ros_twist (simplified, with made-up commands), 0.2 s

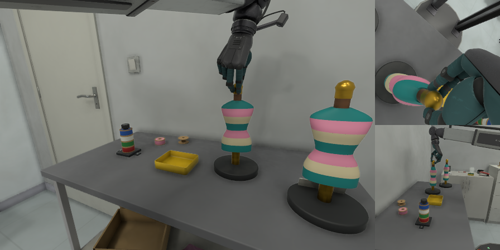R 668 -226 1072, 45 11 -89, -88 19 -43, 21, tips 14 26 122, 24 63 123, 5 62 122, -8 29 64, -17 32 57. Base. Camera 140 -317 1094, 87 43 -25, 43 -90 -4

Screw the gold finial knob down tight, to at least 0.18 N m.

twist: {linear: {x: -0.002, y: -0.001, z: 0.000}, angular: {x: 0.01, y: 0.01, z: -0.07}}
gripper: {position: 0.007}
thumb: {thumb_x: -0.006, thumb_y: -0.024, thumb_z: 0.014}
index: {index_x: 0.000, index_y: 0.010, index_z: 0.004}
middle: {middle_x: 0.000, middle_y: 0.014, middle_z: 0.009}
ring: {ring_x: 0.000, ring_y: 0.000, ring_z: 0.000}
little: {little_x: 0.000, little_y: 0.000, little_z: 0.000}
cmd_vel: {linear: {x: 0.000, y: 0.000}, angular: {z: 0.00}}
